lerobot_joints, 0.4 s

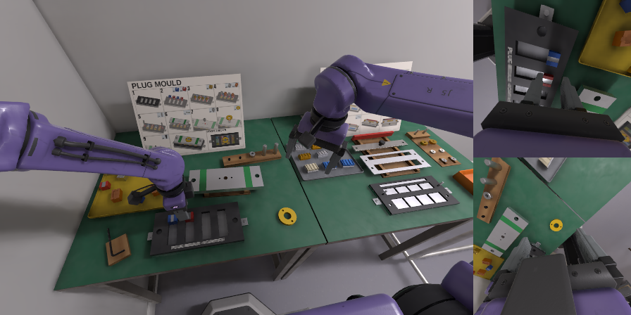R joints 151 58 44 118 87 104 -126, 420 -255 221, 0 0 -100, -65 -76 0, 94. L joints 148 4 27 118 -18 -43 -29, 413 101 69, 0 0 -100, 100 7 0, 36. Torso joints 681. Base. Camera 127 -14 596, 66 -11 -74, -17 -99 0
{"right_j1.pos": 151.5, "right_j2.pos": 57.8, "right_j3.pos": 44.0, "right_j4.pos": 118.2, "right_j5.pos": 87.0, "right_j6.pos": 103.9, "right_j7.pos": -125.6, "right_grip.pos": 100, "left_j1.pos": 147.6, "left_j2.pos": 3.7, "left_j3.pos": 27.3, "left_j4.pos": 118.2, "left_j5.pos": -17.8, "left_j6.pos": -43.3, "left_j7.pos": -28.9, "left_grip.pos": 39, "t1.pos": 681.4, "forward.pos": 0.0, "left.pos": 0.0, "turn_left.pos": 0.0}

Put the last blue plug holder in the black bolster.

{"right_j1.pos": 151.6, "right_j2.pos": 57.9, "right_j3.pos": 44.0, "right_j4.pos": 118.3, "right_j5.pos": 86.9, "right_j6.pos": 103.9, "right_j7.pos": -125.6, "right_grip.pos": 100, "left_j1.pos": 147.5, "left_j2.pos": 7.1, "left_j3.pos": 11.7, "left_j4.pos": 110.9, "left_j5.pos": -7.2, "left_j6.pos": -45.9, "left_j7.pos": -14.8, "left_grip.pos": 39, "t1.pos": 681.4, "forward.pos": 0.0, "left.pos": 0.0, "turn_left.pos": 0.0}
